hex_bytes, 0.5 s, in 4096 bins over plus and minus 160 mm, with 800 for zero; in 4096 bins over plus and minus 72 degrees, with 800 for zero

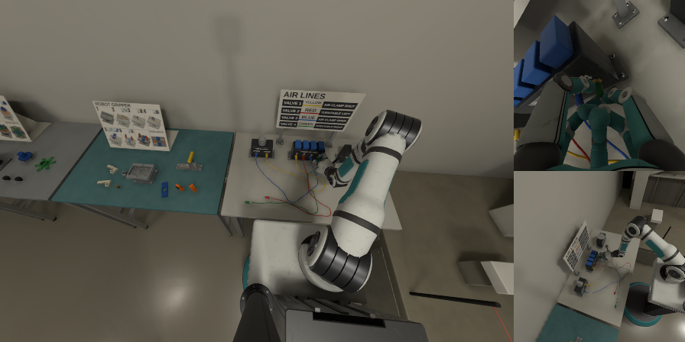R 386 882 601, -5 56 83, -7 82 -56, 27, tips 0 -23 144, 10 8 143, -10 -14 110, 13 -19 86, -10 4 142. Base. Camera 940, 0 86 51, 100 0 0

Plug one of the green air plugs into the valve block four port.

8097DE812800800800D168008008008067F38088008008008008008007F87ED80B800800800
